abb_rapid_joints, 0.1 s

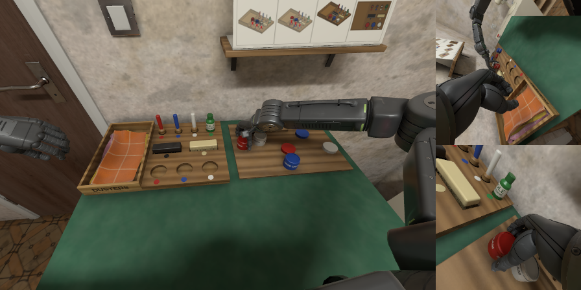R joints 99 52 -115 104 60 -45 56, 573 -206 836, 0 0 -100, 98 22 0, 70, tips 13 -2 105, 18 80 106, 3 80 105, -10 82 102, -22 78 91. L joints 94 78 -78 105 123 -77 -72, 455 299 1001, 28 -2 -96, 9 100 1, 19, tips 16 -28 105, 18 -60 105, 3 -60 105, -10 -61 102, -23 -62 92. Torso joints 626. Base. Head -12 46. Camera 132 -16 1297, 68 -14 -72, -20 -98 0
T_ROB_R: MoveAbsJ [99.4,51.6,-115.5,103.8,59.5,-44.9,55.9], vmax, fine, tool0;
T_ROB_R: g_MoveTo 69.9;
T_ROB_R: Set_thumb [12.7,-2.0,105.0];
T_ROB_R: Set_index [17.5,80.5,105.7];
T_ROB_R: Set_middle [3.1,80.5,105.4];
T_ROB_R: Set_ring [-10.2,81.6,102.4];
T_ROB_R: Set_little [-22.5,77.6,90.7];
T_ROB_L: MoveAbsJ [94.1,77.7,-78.2,104.9,123.4,-77.0,-72.2], vmax, fine, tool0;
T_ROB_L: g_MoveTo 19.0;
T_ROB_L: Set_thumb [15.7,-28.3,104.9];
T_ROB_L: Set_index [17.9,-59.8,105.4];
T_ROB_L: Set_middle [3.3,-59.9,105.1];
T_ROB_L: Set_ring [-10.4,-60.6,101.9];
T_ROB_L: Set_little [-23.0,-62.1,92.0];
Set_torso [625.6];
Set_base [0.0,0.0,0.0];
Set_head [-11.6,45.9];

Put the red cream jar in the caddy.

T_ROB_R: g_MoveTo 64.5;
T_ROB_R: Set_thumb [12.7,1.0,105.0];
T_ROB_R: Set_index [17.5,77.5,105.7];
T_ROB_R: Set_middle [3.1,75.5,105.4];
T_ROB_R: Set_ring [-10.2,77.6,102.4];
T_ROB_R: Set_little [-23.5,72.6,91.7];
T_ROB_L: g_MoveTo 18.4;
T_ROB_L: Set_thumb [15.8,-28.3,104.9];
T_ROB_L: Set_index [17.7,-59.6,105.6];
T_ROB_L: Set_middle [3.3,-59.7,105.3];
T_ROB_L: Set_little [-23.0,-62.2,92.0];
